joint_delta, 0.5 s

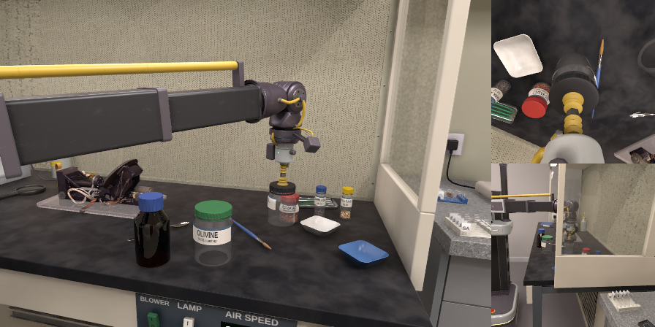R joints -48 95 174 174 0 -95 87, 601 615 131, 0 0 -100, -63 -77 0, 0. Torso joints 652. Camera 613 -92 337, -13 97 -22, 99 14 3

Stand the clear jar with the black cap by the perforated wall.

R417501517517502498354500
